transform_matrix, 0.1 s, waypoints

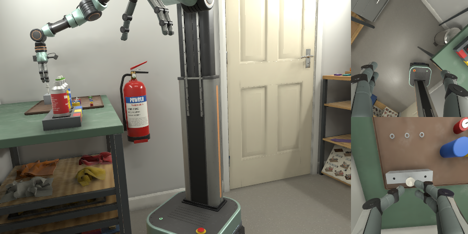R 276 -749 996, 0 4 -100, 65 76 4, 20, tips 0 -19 145, 12 18 147, -12 18 147. L 596 232 1135, 0 0 -100, 0 -100 0, 126, tips 0 75 145, 12 -74 147, -12 -74 147. Base. Camera 1215 728 1058, -81 -55 -20, -55 84 -6
right matrix: -0.760 0.650 0.005 0.276 0.649 0.759 0.044 -0.749 0.025 0.036 -0.999 0.996; gripper: 0.020; thumb: 0.000 -0.019 0.145; index: 0.012 0.018 0.147; middle: -0.012 0.018 0.147
left matrix: 1.000 0.000 -0.002 0.596 0.000 -1.000 0.001 0.232 -0.002 -0.001 -1.000 1.135; gripper: 0.126; thumb: 0.000 0.075 0.145; index: 0.012 -0.074 0.147; middle: -0.012 -0.074 0.147
base: 0.000 0.000 0.000

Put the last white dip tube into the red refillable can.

right matrix: -0.760 0.650 0.004 0.277 0.650 0.759 0.044 -0.748 0.025 0.036 -0.999 0.983; gripper: 0.019
left matrix: 1.000 0.000 -0.001 0.596 0.000 -1.000 0.000 0.232 -0.001 0.000 -1.000 1.135
base: -0.001 0.000 0.000
